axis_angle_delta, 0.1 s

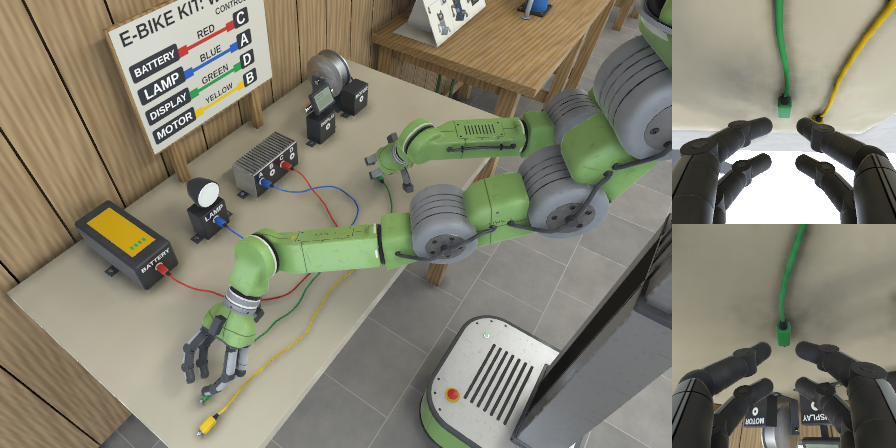R 550 -5 900, 53 -32 -79, 51 86 -1, 20, tips 19 -18 147, 18 18 147, -18 18 147, -18 -18 147. L 494 662 901, -1 72 -69, -100 -2 0, 20, tips 19 18 147, 18 -18 146, -18 -19 147, -18 19 146. Base. Camera 104 797 1713, 39 -53 -75, -80 -59 0

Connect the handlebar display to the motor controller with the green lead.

right position: 0.8 -0.4 -1.8; rotation: 0.02 -0.56 0.83 0.1; gripper: 2.0; thumb: 0.0 0.0 0.0; index: 0.0 0.0 0.0; middle: 0.0 0.0 0.0; ring: 0.0 -0.1 0.0
left position: 0.0 0.6 -1.6; rotation: -0.69 -0.49 0.53 0.5; gripper: 2.1; thumb: 0.0 0.0 0.0; index: 0.0 -0.1 0.0; middle: 0.0 0.0 0.0; ring: 0.0 0.0 0.0
base: 0.0 0.0 0.0
